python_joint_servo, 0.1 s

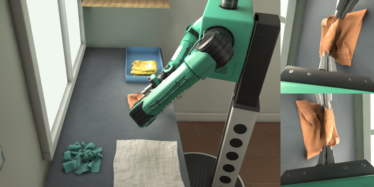R joints 34 49 -93 115 -25 -40 -3, 443 -111 812, 66 47 -58, 54 25 81, 2. L joints 41 17 -109 108 -19 -97 31, 409 1 816, 82 2 -58, -55 -25 -79, 2. Torso joints 756. Base. Camera 74 1309 1782, 22 -80 -55, -96 -29 3
right.servo_j([0.586, 0.851, -1.619, 2.004, -0.442, -0.703, -0.053])
right.gripper.move(0.002)
left.servo_j([0.710, 0.297, -1.896, 1.886, -0.327, -1.700, 0.549])
left.gripper.move(0.002)
torso.move(0.756)
base.move(0.000, 0.000, 0.000)

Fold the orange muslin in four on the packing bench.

right.servo_j([0.581, 0.854, -1.620, 2.015, -0.448, -0.714, -0.057])
right.gripper.move(0.010)
left.servo_j([0.706, 0.294, -1.897, 1.891, -0.328, -1.709, 0.546])
left.gripper.move(0.017)
